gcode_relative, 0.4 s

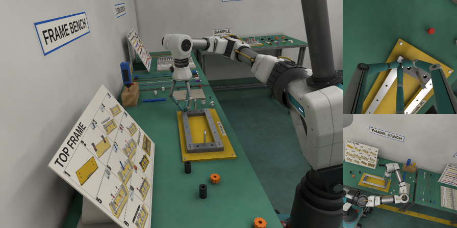R 502 -307 36, 0 0 -100, -99 -12 0, 5, tips 0 -8 199, 9 5 199, -7 5 199. Base. Camera 444 651 510, 11 -88 -46, -99 -9 -7

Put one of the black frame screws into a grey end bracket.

G91 G1 X-0.7 Y0.9 Z-2.3 A0.0 B0.0 C0.0 S0.0
